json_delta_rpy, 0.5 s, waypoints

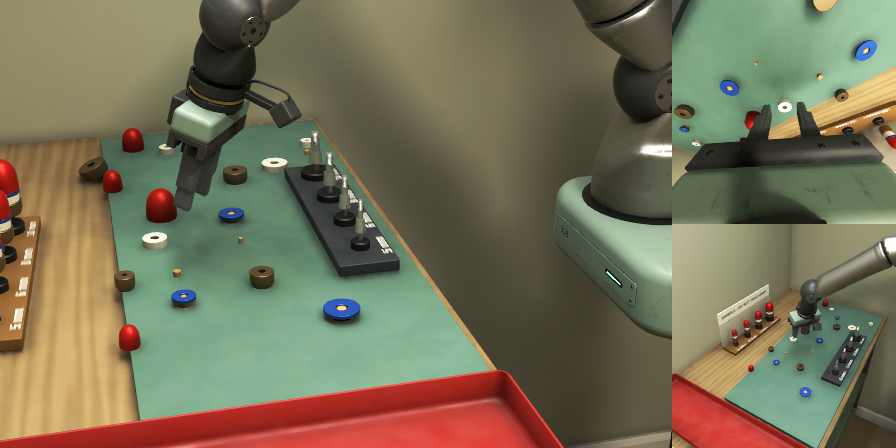R 625 -19 951, 24 -17 -95, 55 84 -1, 36. Camera 738 1160 1435, -22 -89 -41, -97 24 -1

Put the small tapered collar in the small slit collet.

{"arm": {"position": {"x": 84.1, "y": 68.6, "z": -33.8}, "rotation": {"roll": 9.2, "pitch": 13.0, "yaw": 32.0}}}
